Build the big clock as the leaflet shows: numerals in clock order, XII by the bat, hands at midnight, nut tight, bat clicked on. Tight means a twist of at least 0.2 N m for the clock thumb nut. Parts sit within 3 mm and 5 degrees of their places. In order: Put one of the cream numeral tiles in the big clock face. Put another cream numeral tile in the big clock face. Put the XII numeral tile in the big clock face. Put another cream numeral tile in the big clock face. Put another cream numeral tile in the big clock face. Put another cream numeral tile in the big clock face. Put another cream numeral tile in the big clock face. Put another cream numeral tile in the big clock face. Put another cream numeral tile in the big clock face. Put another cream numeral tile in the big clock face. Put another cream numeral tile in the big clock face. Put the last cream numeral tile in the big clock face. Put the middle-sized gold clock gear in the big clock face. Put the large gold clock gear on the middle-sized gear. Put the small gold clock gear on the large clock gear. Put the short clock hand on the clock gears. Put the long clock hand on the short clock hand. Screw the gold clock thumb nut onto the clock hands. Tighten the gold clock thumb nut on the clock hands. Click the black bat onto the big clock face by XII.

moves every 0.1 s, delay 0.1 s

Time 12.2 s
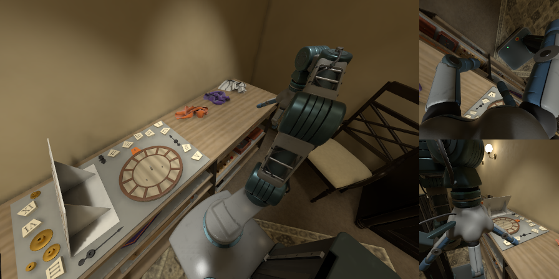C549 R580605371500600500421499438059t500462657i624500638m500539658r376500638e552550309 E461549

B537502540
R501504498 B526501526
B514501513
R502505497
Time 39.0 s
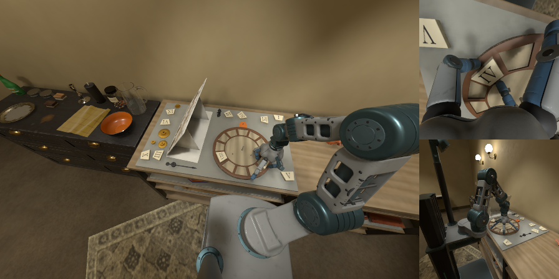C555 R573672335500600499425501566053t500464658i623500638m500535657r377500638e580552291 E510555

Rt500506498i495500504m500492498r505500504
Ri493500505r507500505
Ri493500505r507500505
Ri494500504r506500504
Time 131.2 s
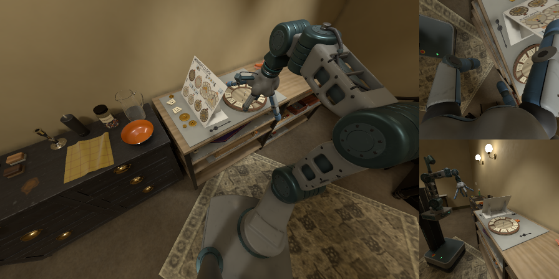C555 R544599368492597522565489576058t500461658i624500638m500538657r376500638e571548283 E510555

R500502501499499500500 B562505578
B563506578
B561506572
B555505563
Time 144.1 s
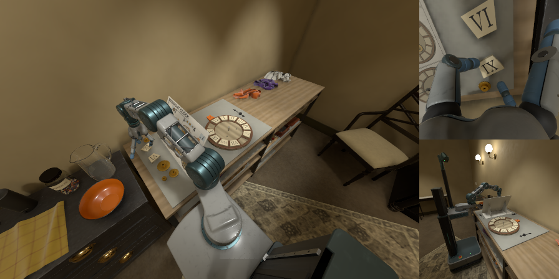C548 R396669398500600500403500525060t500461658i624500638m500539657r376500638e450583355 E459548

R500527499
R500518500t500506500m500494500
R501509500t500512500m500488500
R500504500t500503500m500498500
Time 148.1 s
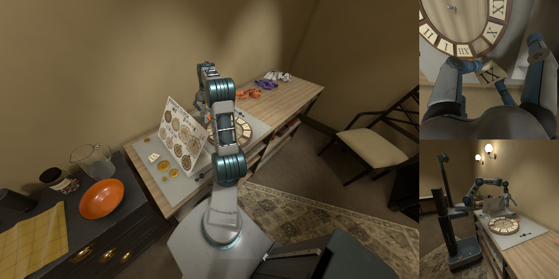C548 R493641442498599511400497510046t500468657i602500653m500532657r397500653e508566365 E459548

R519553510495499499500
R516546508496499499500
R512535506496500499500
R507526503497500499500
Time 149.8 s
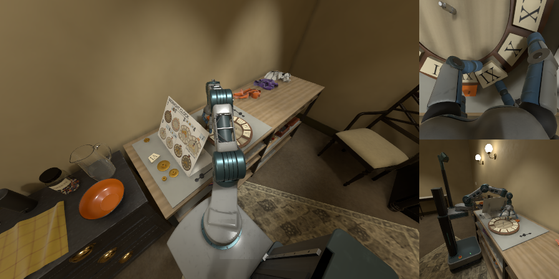C548 R503669447500600500400500508046t500468657i602500653m500532657r397500653e510583379 E459548

R501513497
R500511499
R500508500
Rt500503499m500495498
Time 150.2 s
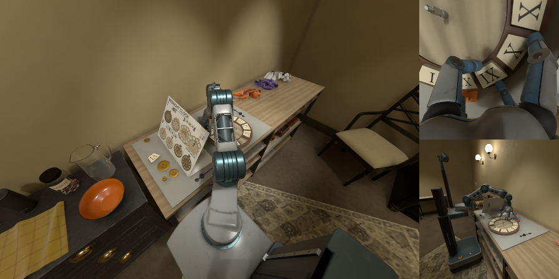C548 R504674446500600500401500514046t500468657i603500653m500532657r397500653e510584380 E459548

R500502500t500501500m500498500
R500502500t500499500m500501500
Rt500497500m500503500
Rt500497500m500503500
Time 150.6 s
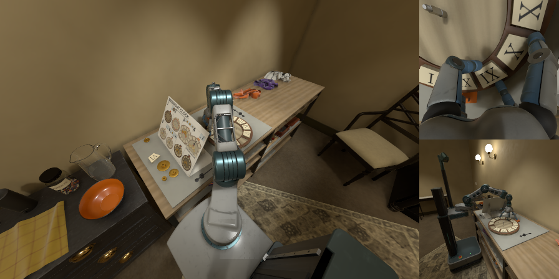C548 R504674446500600499401500514048t500467657i603500653m500534657r397500653e510584380 E459548

hold
Rm500501500
Rt500499500
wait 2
R500496500t500495500i508500496m500504500r491500495
R499488500i511500493m500505500r486500491
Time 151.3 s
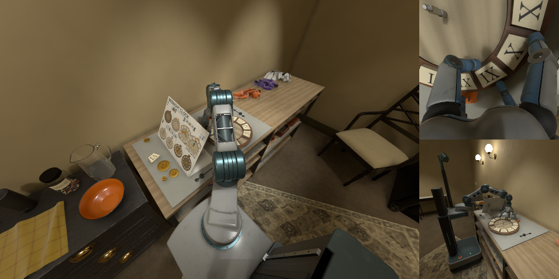C548 R504674446500600499401500514054t500464657i603500653m500536657r397500653e510584380 E459548

R497477498i518500488r487500491
R494468495501501500500r491500493
R489458491502501500500i509500492r491500493
R485450488503500500500r493500494
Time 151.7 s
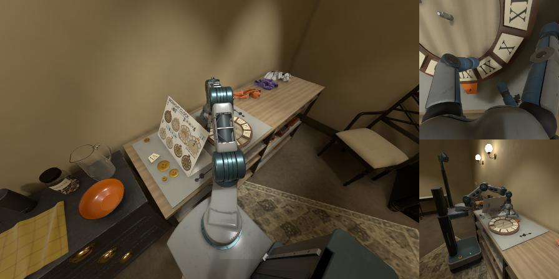C548 R502663445500600501401500515063t500459657i620500641m500541657r382500644e510580377 E459548

R483445487504500501500i502500498
R484444487504500501500i502500498
R484442487505500501500e500477474
R484442487505500501500i501500499r499500499e500480475
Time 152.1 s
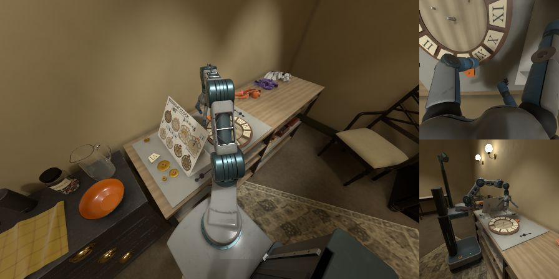C548 R495640440499600507401498515063t500459657i623500639m500541657r377500639e508567366 E459548

R489449490504500502500
R491458493503500502500
R493463495502500501500
R491464493502500501500
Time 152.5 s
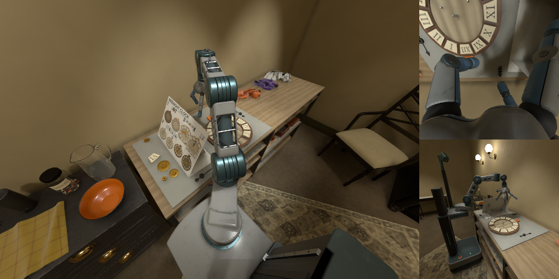C548 R490619436497599514401495515063t500459657i624500638m500541657r376500638e508561358 E459548

R479467483502500502500
R465473473502501503500
R454485465502501503500
R450497462501500503500
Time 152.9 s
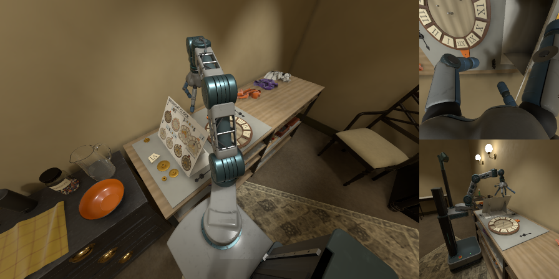C548 R482607430494598517402492516063t500459657i624500638m500541657r376500638e506557351 E459548

R450502461499500503500
R451503462
R451507463497500501500
R451513463495500500500
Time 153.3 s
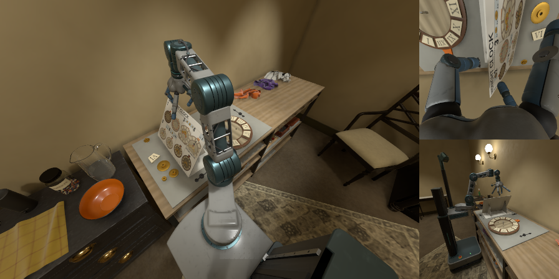C548 R458606413491598517402488516063t500459657i624500638m500541657r376500638e500553340 E459548

R454519465494501499500e484503500
R456524467494501499500e482504502
R462535471494500498500
R467545476494500497500
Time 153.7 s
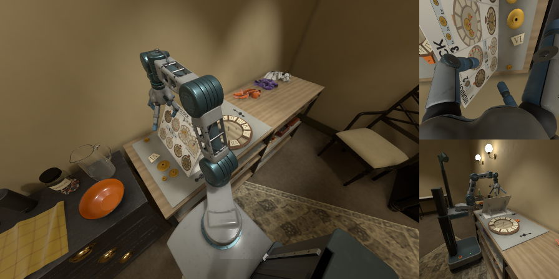C548 R439614399493599510402491519063t500459657i624500638m500541657r376500638e493553338 E459548

R472551480494500497500
R474553481495500497500
R474553480497500497500
R473553480498501498500
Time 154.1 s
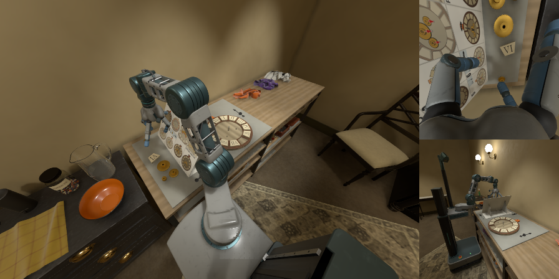C548 R428635390498600502402498519063t500459657i624500638m500541657r376500638e483556341 E459548

R474552480498500499500
R475552481499500500500
R477547483500500500500
R480540486
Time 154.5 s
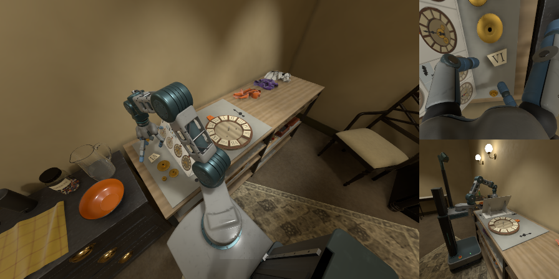C548 R417657382500600500402500520063t500459657i624500638m500541657r376500638e471561343 E459548

R487532490
R493524494
R497513497
hold
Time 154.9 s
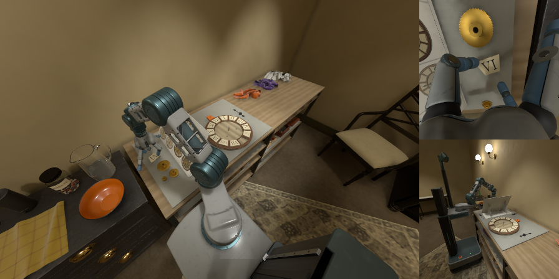C548 R412669378500600500402500520063t500459657i624500638m500541657r376500638e463566345 E459548

R500501500
hold
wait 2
R501514500500501500500
R501525499
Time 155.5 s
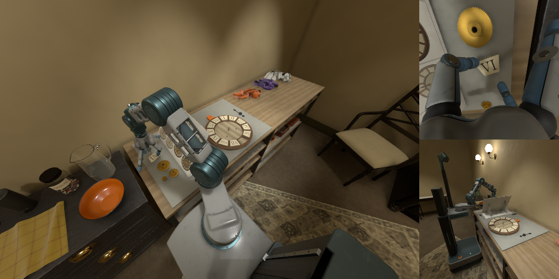C548 R412669378500600500402500520063t500459657i624500638m500541657r376500638e462566345 E459548

R501526499
R500518500t500506500m500495500
R500510500t500512500m500489500
Rt500512500m500489500
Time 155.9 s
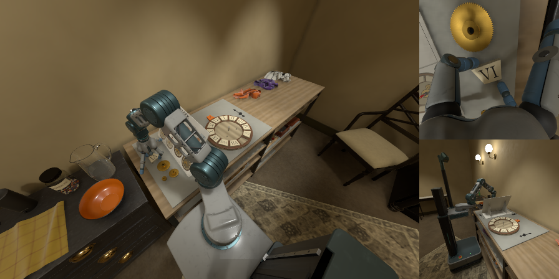C548 R412678378500600500402500521061t500460657i624500638m500540657r376500638e459569347 E459548

Rt500501500m500498500
Rt500501498i498500502m500495497r501500501
Rt500504497i494500505m500490496r505500505
Rt500506497i493500506m500490496r507500506
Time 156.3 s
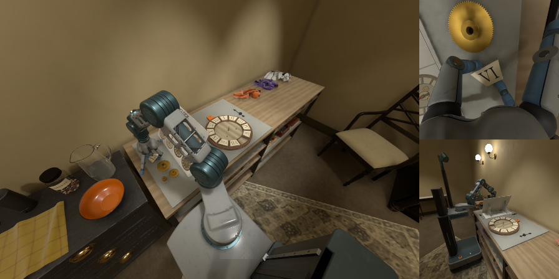C548 R412679378500600500402500521048t500467657i624500638m500534657r376500638e459570347 E459548

Rt500507498i493500506m500490497r507500506
R500499500i493500505m500491497r507500505
R500494500i493500505r507500505
R501487500i493500505m500490497r507500505
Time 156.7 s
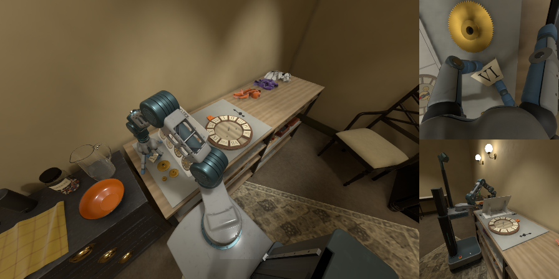C548 R412679378500600500402500521044t500469656i617500644m500532656r383500644e459570347 E459548

R506478501500501500500i493500505r507500505
R511470503i493500505r507500505
R518460505500502500500
R524453506i498500501r502500501e536480491
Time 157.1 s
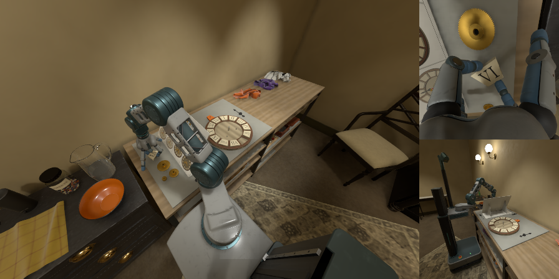C548 R414669378500600500402500522044t500469656i607500651m500532657r392500651e464565345 E459548

R528448506499502500500i502500499r498500498
R530447507500503500500
R531447507500503500500i500500499r502500501
R531447507501503500500i501500499r506500503
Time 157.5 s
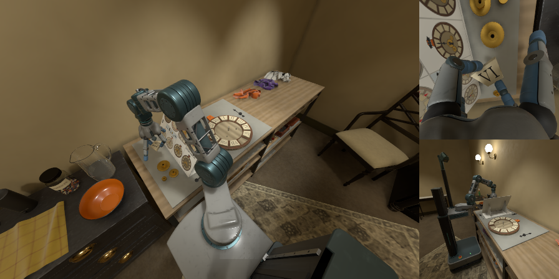C548 R425648381499600501403499525044t500469656i607500652m500532657r393500651e479557340 E459548

R532447508502503502500i500500499
R532448508502503503500i496500502r505500502
R534449508503503503500i494500503r505500502
R537452508504503503500i493500504
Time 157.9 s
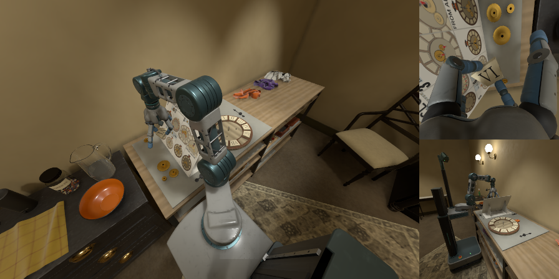C548 R438626384496600504404495529044t500469656i606500651m500532657r399500654e494552333 E459548

R543460509504504503500
R550469511504505502500i495500502
R556481514504505501500
R559490514503505500500
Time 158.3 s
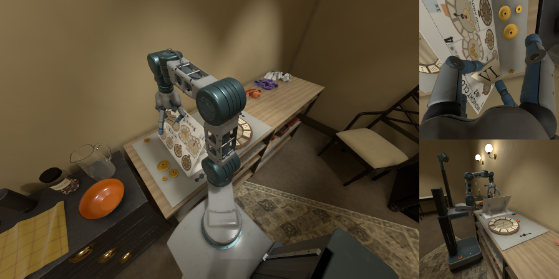C548 R455608388491599510406488533044t500469656i599500655m500532657r402500655e507550326 E459548

R560496514502506499500
R561499514501506498500e521500491
R560502515501506498500e519500494
R561503515501506498500e515500496
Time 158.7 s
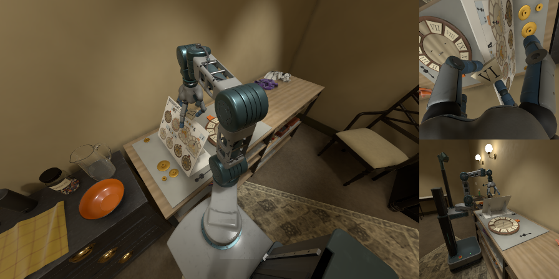C548 R480605393493599514409488540044t500469656i597500656m500532657r402500655e518550320 E459548

R561501515500506497500e511500499
R560502515499506497500
R557514515498505498500
R552530513497505498500
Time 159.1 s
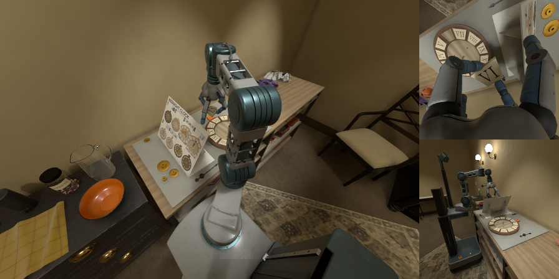C548 R506605399497599515413490548044t500469656i597500656m500532657r402500655e524550320 E459548

R544546511495504498500
R537556509494504498500
R534558509494504499500
R534555508495503499500
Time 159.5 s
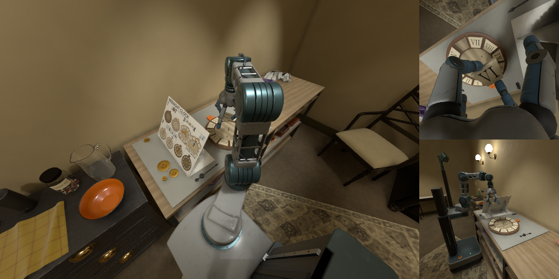C548 R526622404499600507415495553044t500469656i597500656m500532657r402500655e528550327 E459548

R534553508496503499500
R534552509498503499500
R535552509499504500500
R534551508499504500500
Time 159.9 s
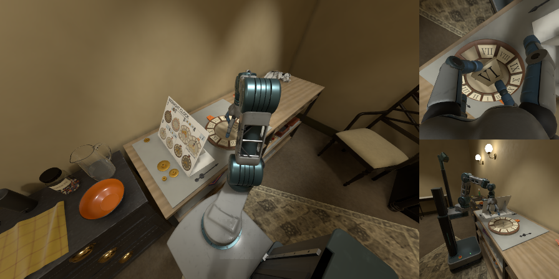C548 R540644407500600501418500557044t500469656i597500656m500532657r402500655e533554340 E459548

R531546508500503500500
R525540507501502499500
R517532505
R510524503501501499500
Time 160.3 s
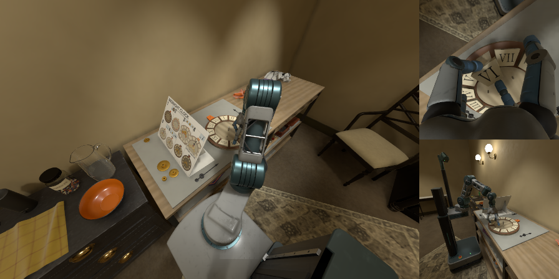C548 R553663410499600499420500561044t500469656i597500656m500532657r402500655e540560351 E459548

R505513502
R501505501
hold
hold
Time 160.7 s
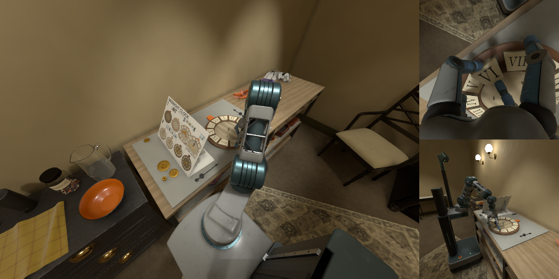C548 R556670411500600500421500561044t500469656i597500656m500532657r402500655e542563354 E459548

hold
R500507499500504500500
R500512499500508500500
R499513500
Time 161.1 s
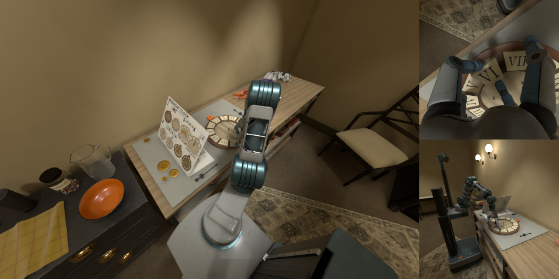C548 R556670411500600500422500563044t500469656i597500656m500532657r402500655e542563354 E459548

R499511500500503500500
R500507500
R501505499t500505499m500492497
Rt500502500m500497499
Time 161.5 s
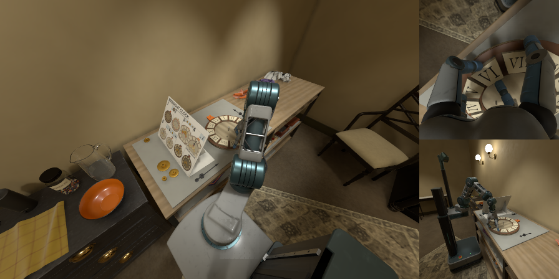C548 R556674411501600500426500567044t500469656i597500656m500532657r402500655e542564356 E459548

R500503499499500501500t500499500m500501500
R500503500t500497499m500503500
Rm500503500
hold
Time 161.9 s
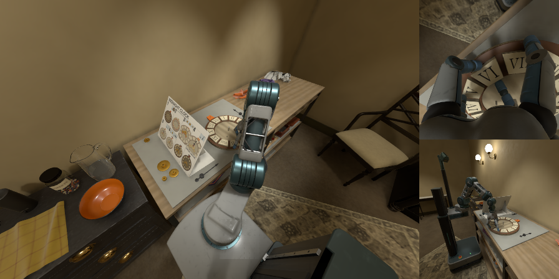C548 R556674411501600501426500567048t500467657i597500656m500533657r401500655e542564356 E459548

Rt500499500i502500499r499500500
hold
hold
R501498500
R500493499
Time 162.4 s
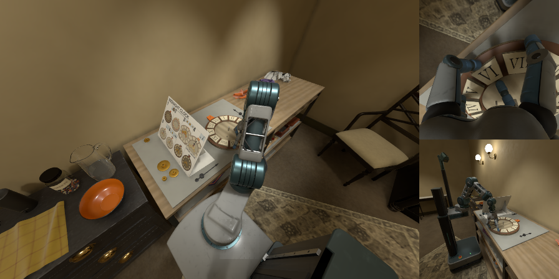C548 R556674411501600501426500567051t500465656i598500655m500535657r399500654e542564356 E459548

R497486495r501500500
R492482491t500499501i511500494m500501500r490500494
R486483484t500498501i515500492r485500491
R483487480i519500488m500502501r485500491
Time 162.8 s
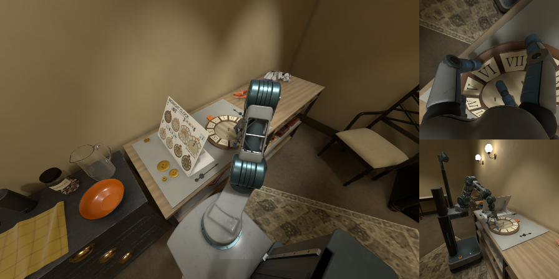C548 R555669409500600500426500567052t500465656i601500654m500535657r398500654e541561352 E459548

R485491482i515500489r488500491e495488478
R489494486i511500491r489500492
R494497492
Ri504500497r495500496
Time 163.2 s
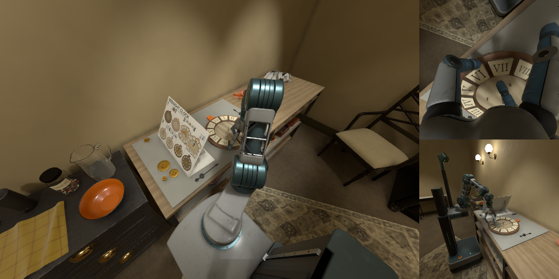C548 R549664402500600500426500567055t500463657i619500642m500537657r383500644e539557345 E459548

Rr498500498
hold
hold
Rt500496502i498500502m500503501r501500501
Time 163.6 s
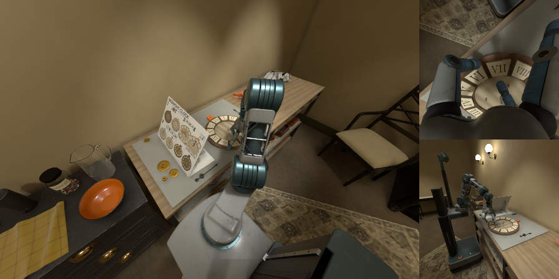C548 R548664401500600500426500567055t500463657i624500638m500537658r376500639e538557344 E459548

Rt500483505i491500507m500516504r508500507
Rt500465504i481500513m500536504r519500513
Rt500455500i474500516m500548500r526500516
Rt500462496i478500513m500541496r523500513
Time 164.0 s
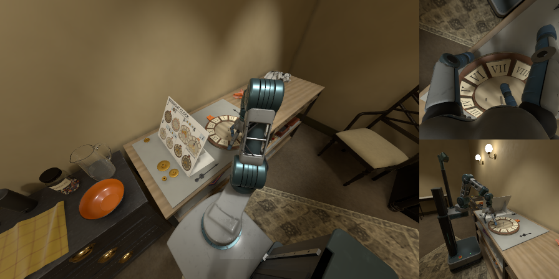C548 R548664401500600500426500567105t500437662i612500648m500560662r388500648e538557344 E459548

Rt500478495r514500507
Rt500491497
hold
Ri499500500
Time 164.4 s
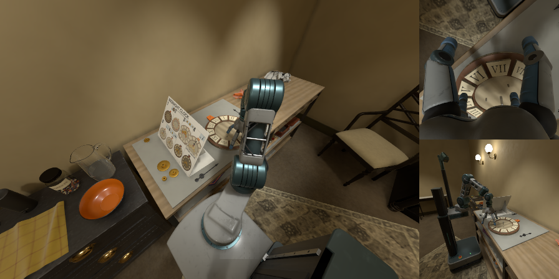C548 R548664401500600500426500567161t500407657i594500658m500593658r406500657e538557344 E459548

Rt500512500i488500500m500489500r512500500
Ri488500500
Rt500511499i489500499m500490499r511500499
Rt500511499i490500499m500491499r511500499
Rt500510500i489500500m500490500r511500500
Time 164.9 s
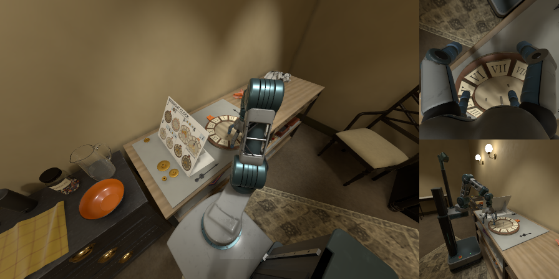C548 R548664401500600500426500567145t500419658i582500658m500582658r418500658e538557344 E459548

Rt500506500i495500500m500496500r506500500
Rt500503500i495500500m500496500r505500500
Ri499500500m500499500r501500500
Rt500506501i492500501m500492501r508500501
Rt500500501i498500500m500497500r501500500
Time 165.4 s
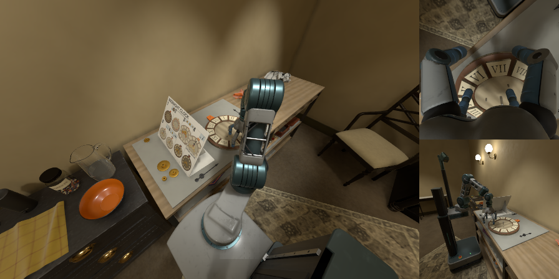C548 R548664401500600500426500567127t500429657i573500658m500574658r428500657e538557344 E459548

Rt500499500
hold
Rr499500500
hold
